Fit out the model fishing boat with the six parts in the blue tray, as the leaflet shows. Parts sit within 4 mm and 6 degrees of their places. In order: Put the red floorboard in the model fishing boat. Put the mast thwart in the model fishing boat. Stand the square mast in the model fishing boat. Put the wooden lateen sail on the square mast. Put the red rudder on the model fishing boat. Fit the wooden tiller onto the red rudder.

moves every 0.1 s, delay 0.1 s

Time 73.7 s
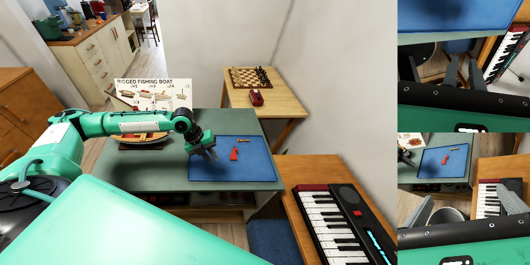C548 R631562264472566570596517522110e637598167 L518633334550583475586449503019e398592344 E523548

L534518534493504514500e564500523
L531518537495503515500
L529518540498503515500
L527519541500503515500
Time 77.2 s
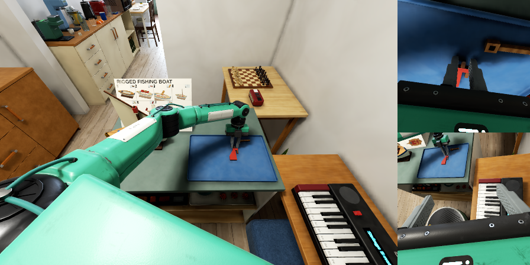C548 R630562264472566570596517522110e636598167 L550669376499595469600499496019e470594351 E523548

hold
hold
hold
hold
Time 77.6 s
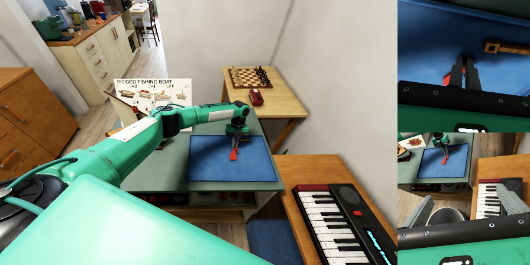C548 R630562264472566570596517522110e636598167 L550669376499595469600500496006e470594351 E523548

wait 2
L498490500
L497481499
L490473497504500500500
L480470494507500500500
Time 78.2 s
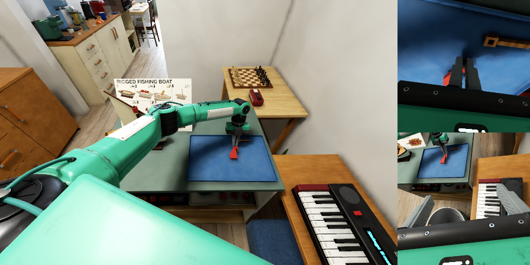C548 R630562264472566570596517522110e636598167 L549664376499595470600500496006e469592352 E523548

L466472491511500500500e449485513
L455477489513500499500e441485511
L450481488514500499500
L447484488514500500500
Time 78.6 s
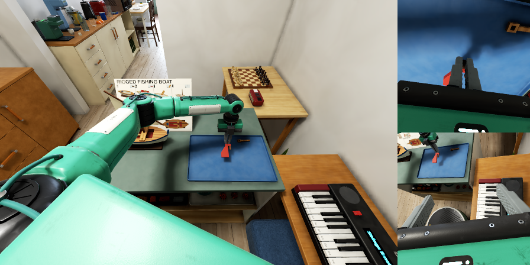C548 R630562264472566570596517523110e636598167 L535653373500599487600499496006e449586357 E523548

L447486489513500500500
L447488490512500500500
L446490491512499501500e447487491
L445490492512499501500e448486488
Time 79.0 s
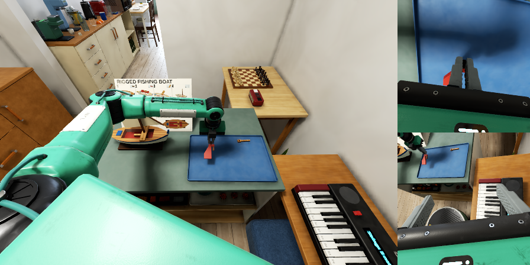C548 R631562264472566570596517522110e636598167 L513648369501600506600499496006e424582357 E523548

L445490493511500500500e448487484
L445491494511500500500
L445491495511500500500
L445492496510500500500
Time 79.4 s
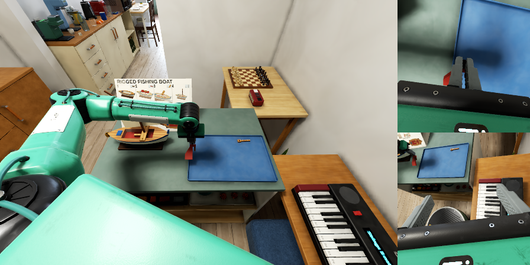C548 R631562264472566570596517522110e636598167 L491644367501597523600499496006e401576351 E523548

L445492498510500500500
L445492500511500500500
L445493501511499501500
L445494504511499500500
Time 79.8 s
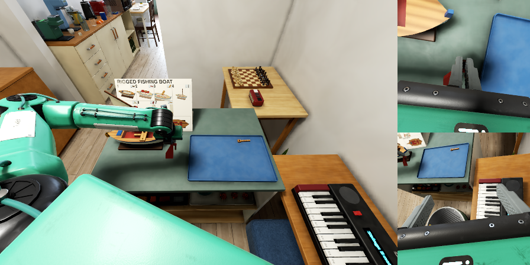C548 R631562264472566570596517522110e636598167 L468641367502593538600499496006e379572338 E523548

L445495507511500500500
L445496508510500500500
L445496508510500500500
L446495508511500500500
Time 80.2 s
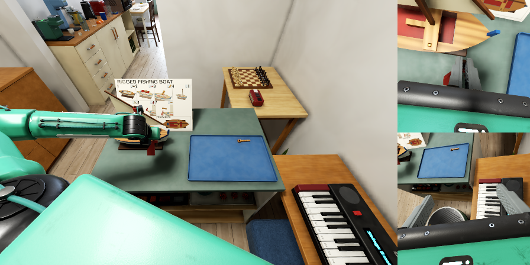C548 R631562264472566570596517522110e637598167 L445639371502586551600500496006e361564319 E523548

L445493506511500500500
L445492504511500500500
L445491504512500500500e483480451
L446492504513499500500e486482453
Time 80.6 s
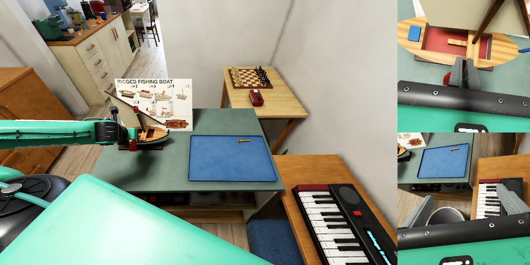C548 R631562264472566570596517522110e637598167 L422636374502577564600500496006e350554299 E523548

L446491507514499499500e491485458
L446493510514500500500e493488463
L446493515515500500500
L448494517516500500500
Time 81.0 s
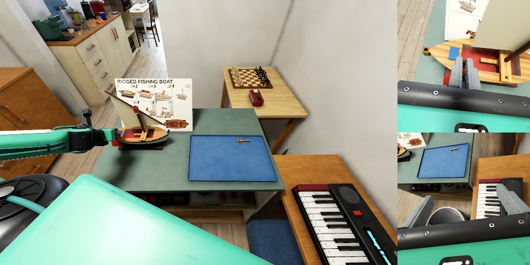C548 R631562265472566570596517522110e637598167 L400633379503562578600500496006e345547281 E523548

L450496518517500500500
L455497518517500500500
Re500500501 L464499516516500500500e498536479
L475502513513500500500
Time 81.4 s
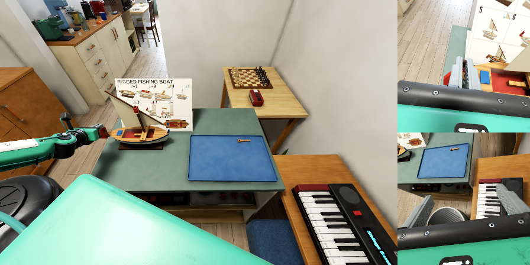C548 R631562265472566570596517522110e637598167 L380632387503542591600500497006e344553271 E523548

L486505509509499500500
L494506506506500500500
hold
L499500500501500500500
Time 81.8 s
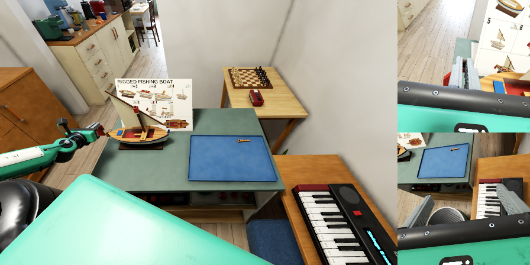C548 R631562265472566570596517522110e637598167 L375635391503531595600500497006e344565267 E523548

hold
hold
L500499499
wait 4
L501499498
hold
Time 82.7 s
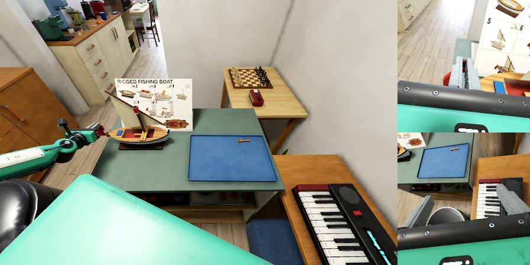C548 R631562265472566570596517522110e637598167 L375635391503531595600500497006e344566267 E523548

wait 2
L501499498
L502500497
L504501497
L504501497
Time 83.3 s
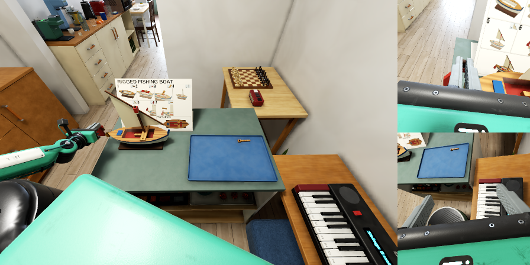C548 R631562265472566570596517522110e637598167 L375635390503531595600500497006e344566267 E523548

L504501497
L503502497
L503503498
L502504498
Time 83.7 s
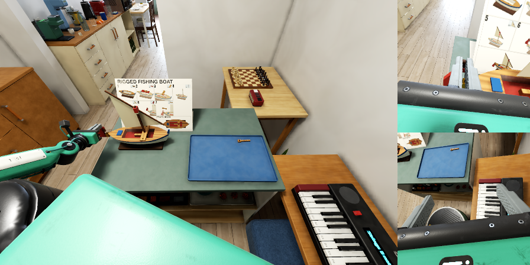C548 R631562265472566570596517522110e637598167 L377636389503531595600500497006e344566268 E523548

L501504499
L501504499
L500505499
L500505499
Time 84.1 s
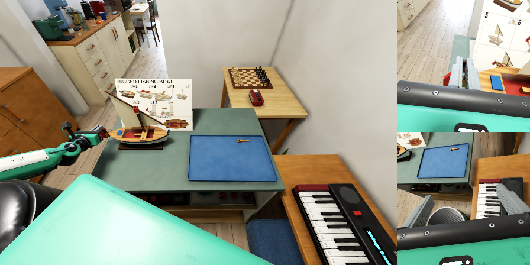C548 R631562265472566570596517522110e637598167 L378638389503531595600500497006e344567269 E523548

L500504499
L500504499
L500504499
L499504499
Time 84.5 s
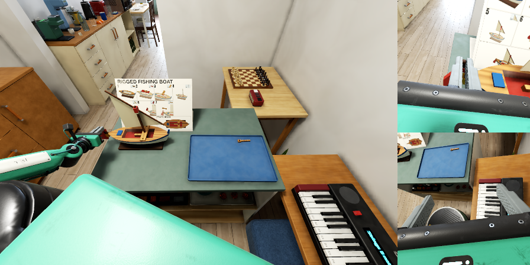C548 R631562265472566570596517522110e637598167 L378640389503531595600500497006e344568270 E523548

L499505499
L500505499
L500504499
L500504499
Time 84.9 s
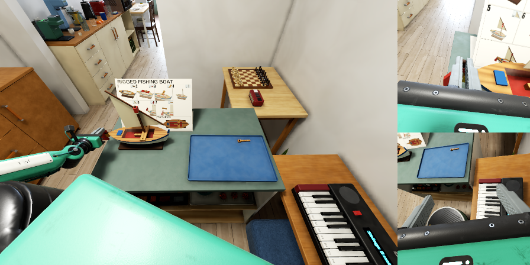C548 R631562265472566570596517522110e637598167 L377643389503531595600500497006e344569271 E523548

L500504499
L500503499
hold
hold
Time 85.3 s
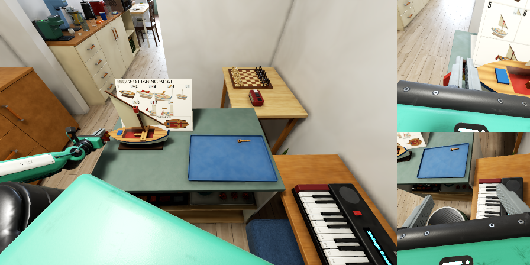C548 R631562265472566570596517522110e637598167 L378644389503530595600500497006e344570272 E523548

hold
L500500499500500500500
hold
hold
hold
L500499499
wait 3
L500499499500500500515
hold
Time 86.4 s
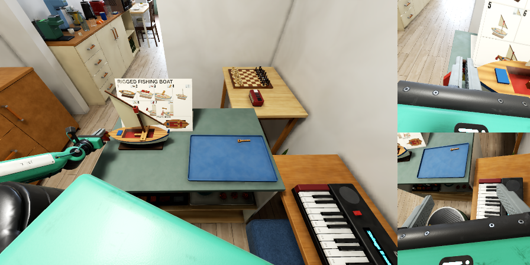C548 R631562265472566570596517522110e637598167 L378644389503530595600500497006e345570271 E523548

hold
hold
L499498498
L499494492
L500489486499500499500
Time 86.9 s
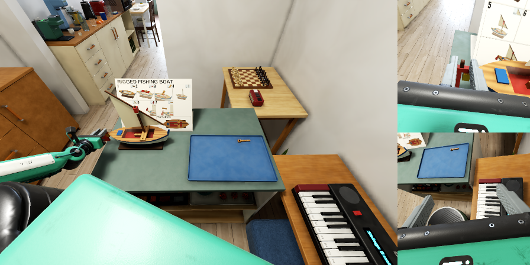C548 R631562265472566570596517522110e637598167 L378644389503531595600500497021e344570271 E523548

L502485482497499497500
L506484482495497495500
L511485484493495492500
L516488487490493489500
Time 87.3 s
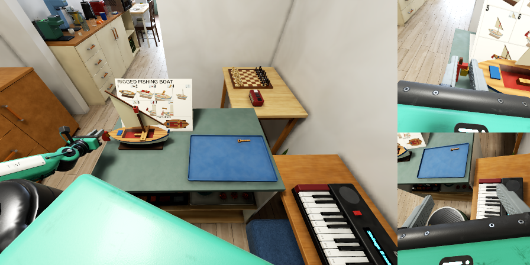C548 R631562265472566570596517522110e637598168 L378639383502534594600496499021e344565264 E523548

L520490488488492488500
L523491489487492487500
L526492490488492487500
L529492491488492487500
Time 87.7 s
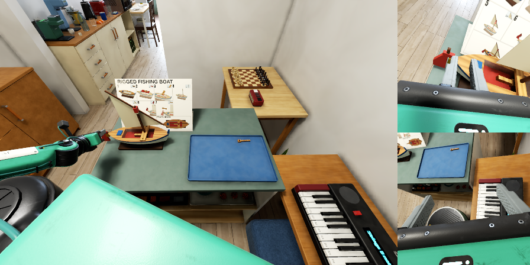C548 R631562265472566570596517522110e637598167 L386634377499549587597481512021e343555267 E523548

L532493492487493487500
L535494493487493487500
L539496496487492487500
L542497498488492487507
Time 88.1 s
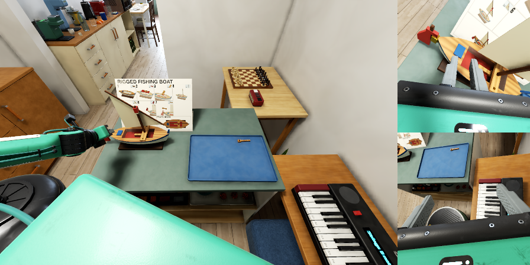C548 R631562265472566570596517522110e637598167 L399631374501565576590467527021e344549274 E523548

L546498500488492487500
L549498501487492487500
L553499501487493487500
L556499499488493488500
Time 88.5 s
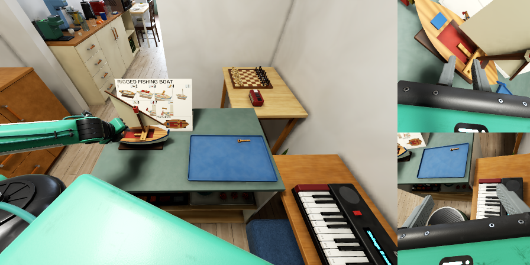C548 R631562265472566570596517522110e637598167 L419631374505577563579458545028e347553288 E523548

L557499498489493488500
L558500497489493488500
L558501496489493489500
L558502497489493489500
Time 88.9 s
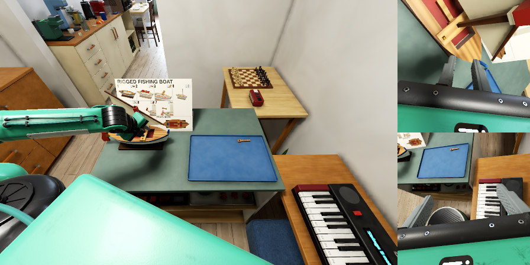C548 R631562265472566570596517522110e637598167 L443631373514586550566455560028e354558308 E523548

L558503499489493488500e531509547
L557505501490494488500
L557505504490494489500
L557508505489494489500
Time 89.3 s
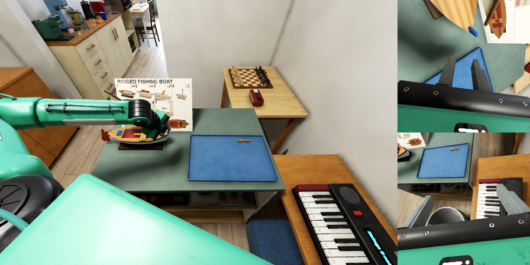C548 R631562264472566570596517522110e637598167 L467632372523590538552456574028e367562327 E523548

L556508506490494489500
L556509507490494489500e539511532
L556509508490494489500
L555510509490493489500
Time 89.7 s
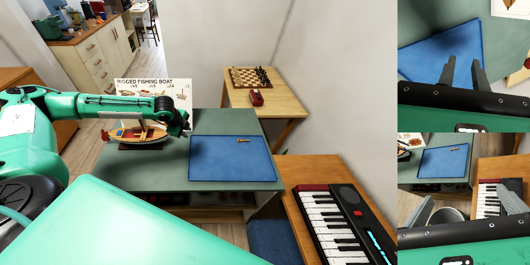C548 R631562264472566570596517522110e637598167 L491636374534591526538462584028e384568342 E523548

L555512508490493489500
L555513509490493489500e541518519
L554513510490493488500e540518516
L554514511490493487500e541520513
